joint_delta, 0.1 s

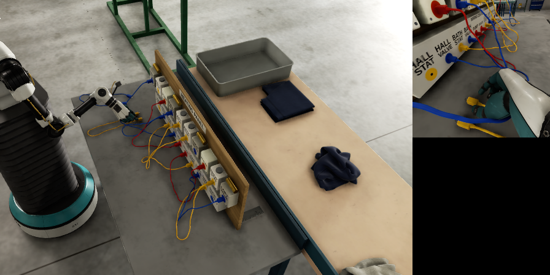R joints 9 9 99 -37 -81 115, 484 -408 38, 62 -14 -77, -23 -97 0, 14, tips 15 26 125, 15 68 126, 6 44 74, -10 40 66, -21 39 60. Torso joints 369. Base. Camera -304 -1784 1506, 49 49 -72, 74 -67 4

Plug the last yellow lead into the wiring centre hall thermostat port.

R516495442479522545501t500500500i500500500m500500500r500500500l500500500 B500500500
